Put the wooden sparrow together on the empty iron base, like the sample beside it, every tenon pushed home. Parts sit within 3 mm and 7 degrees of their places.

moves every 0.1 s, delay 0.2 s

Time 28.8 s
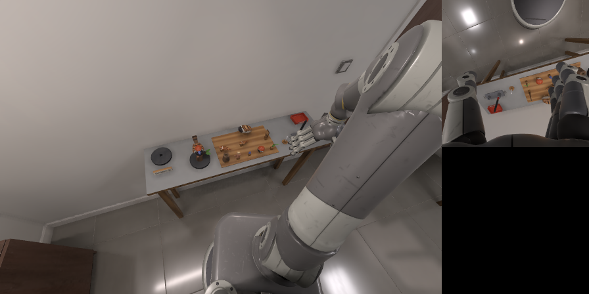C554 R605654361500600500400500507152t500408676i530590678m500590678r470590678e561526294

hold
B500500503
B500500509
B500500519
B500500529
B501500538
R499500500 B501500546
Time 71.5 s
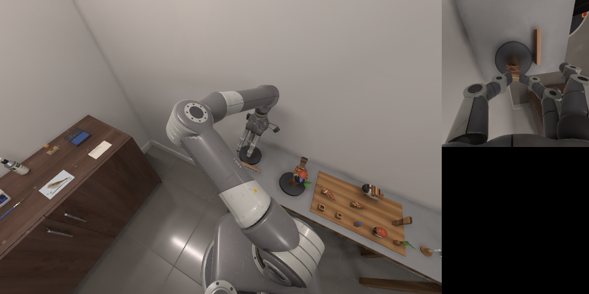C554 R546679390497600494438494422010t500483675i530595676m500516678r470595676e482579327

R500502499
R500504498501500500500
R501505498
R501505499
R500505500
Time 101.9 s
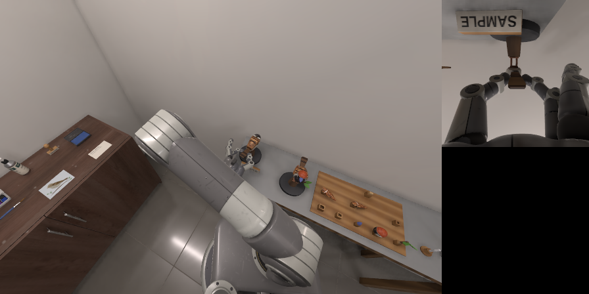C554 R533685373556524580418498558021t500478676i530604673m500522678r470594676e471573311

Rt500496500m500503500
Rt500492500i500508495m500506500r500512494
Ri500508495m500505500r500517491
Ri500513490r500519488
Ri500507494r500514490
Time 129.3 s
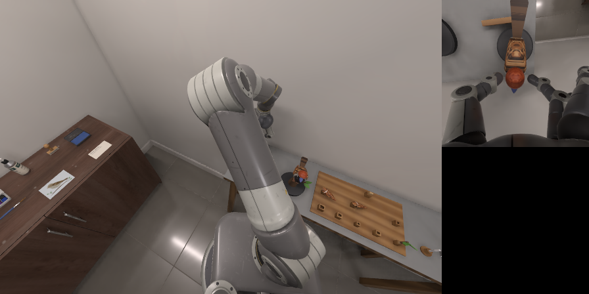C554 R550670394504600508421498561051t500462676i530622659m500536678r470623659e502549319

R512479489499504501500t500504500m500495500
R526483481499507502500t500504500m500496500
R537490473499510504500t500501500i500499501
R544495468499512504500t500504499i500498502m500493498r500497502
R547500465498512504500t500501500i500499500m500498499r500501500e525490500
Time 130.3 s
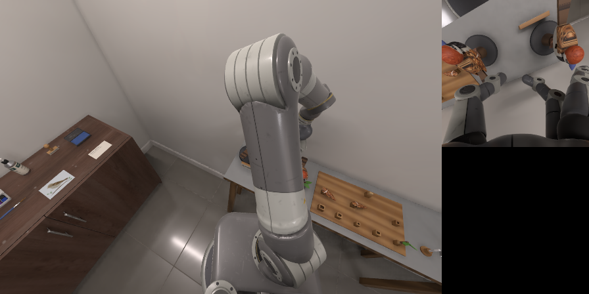C554 R580660370497600507443493582031t500470675i530619662m500524677r470623658e519537313

R542514466502518504500
R541517466503521505500t500499500
R538518467504523506500
R534520468505525507500
R532521470506526509500
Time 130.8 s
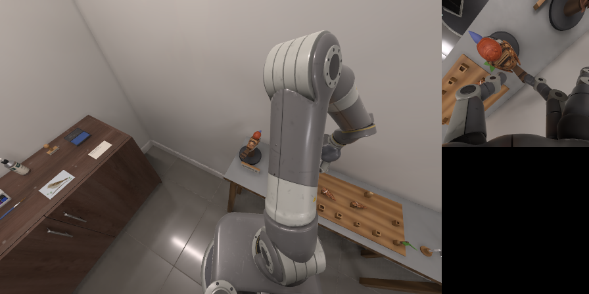C554 R606669350490599513479485597035t500469676i530624657m500528678r470624657e536539320

R530522472507527510500
R528522475508527510500e550516506
R526522477508527510500e550519504
R525522480509526511500e554518498
R526521482510525511500e557518490
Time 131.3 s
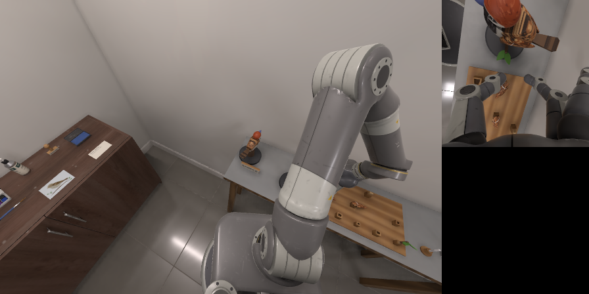C554 R623680335484593532532474591036t500469676i530625657m500528678r470624657e562545324

R524520484510523510500e552518487
R518517489509518508500
R512514494507512505500
R506513498504506502500
R501511500
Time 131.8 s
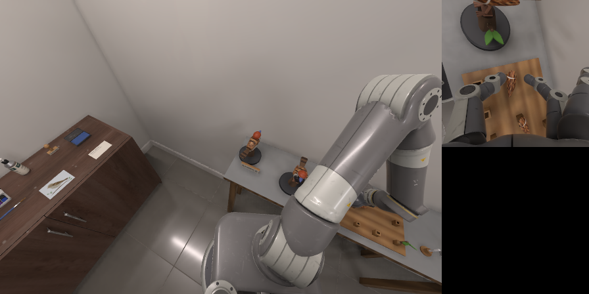C554 R635691327485583554570471565036t500469676i530625657m500528678r470624657e590555320

R499505501500500500500
hold
hold
hold
R501509500
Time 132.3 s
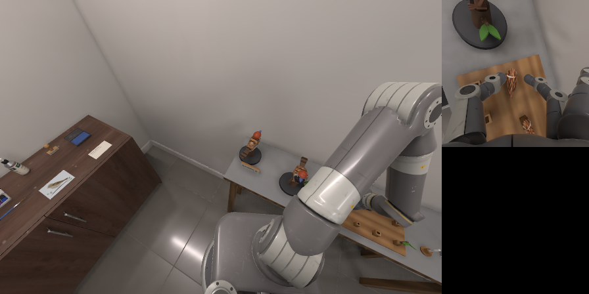C554 R636695327486582556573470562036t500469676i530625657m500528678r470624657e596559319

R502517501
R502519501
R500517502
R499513501
R499508501
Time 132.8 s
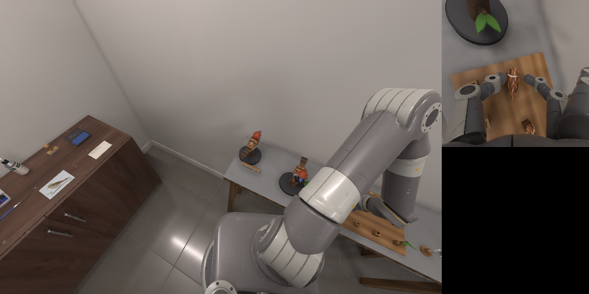C554 R636702327486582556572470562036t500469676i530625657m500528678r470624657e599563320

R500504501
hold
hold
Rt500504500m500495500
Rt500505500
Rt500505500m500495500
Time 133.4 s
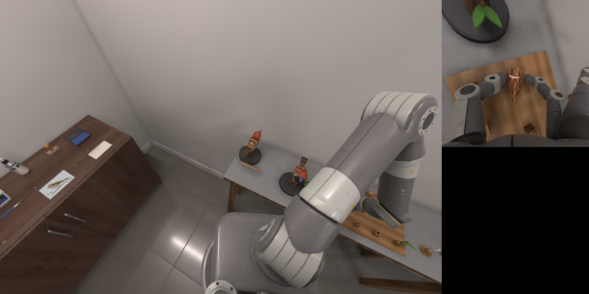C554 R636705328486582556572470562036t500469676i530625657m500528678r470624657e601566321

Rt500505500m500495500
Rt500505500m500495500
Rt500501500m500497499
Rt500503498i500497502m500493497r500497503
Rt500506497i500493506m500488495r500493506
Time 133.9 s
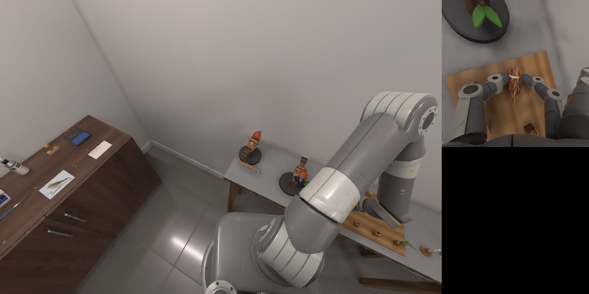C554 R636705328486582556572470562025t500474676i530625657m500523679r470624657e601566321

Rt500508497i500493506r500493506
R500497499i500492506r500492506
R500494499i500492506r500492506
R500491500i500492506r500492506e494495501
R500488500i500492505r500492505
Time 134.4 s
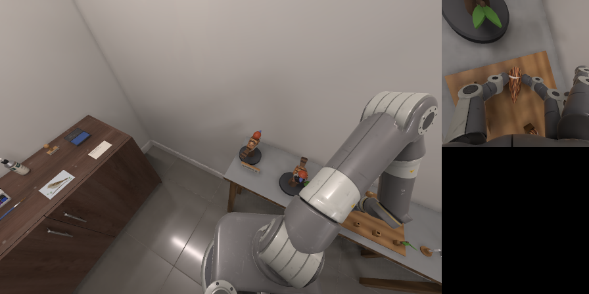C554 R636704328486582556572470562023t500475675i530617663m500522678r470617663e600566321

R500486500i500492505r500492505
R500487500i500492505r500493504
R499492500i500492504r500493504
hold
Ri500496502r500495502
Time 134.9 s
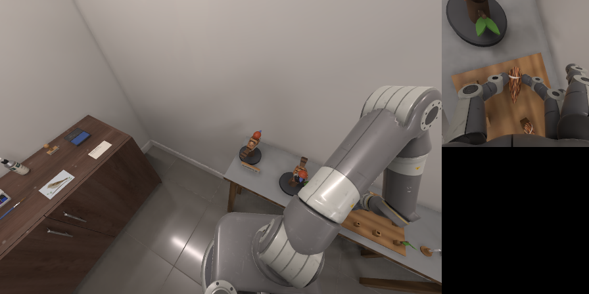C554 R636698328486582556572470562023t500475675i530605672m500521678r470605672e597561320

Ri500495502
R500499500r500497501
R499496500499498499500r500496501
R497492501497494497500
R493488502495487494500
